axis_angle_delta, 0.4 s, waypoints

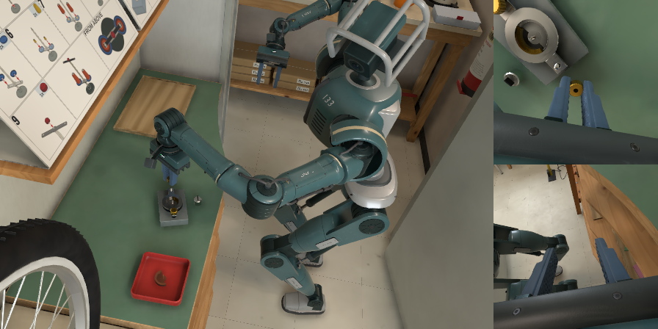R 291 -197 92, 9 81 -57, 99 -10 1, 50. L 539 270 50, 0 1 -100, 80 -60 -1, 16. Base. Camera 361 1105 1009, -2 -70 -72, -99 -8 11

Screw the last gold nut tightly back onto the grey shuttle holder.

right position: 0.0 0.0 0.0; rotation: 0.89 0.36 -0.26 0.6
left position: -0.4 1.5 1.6; rotation: 0.00 0.00 1.00 37.9; gripper: 0.0
base: 0.0 0.0 0.0
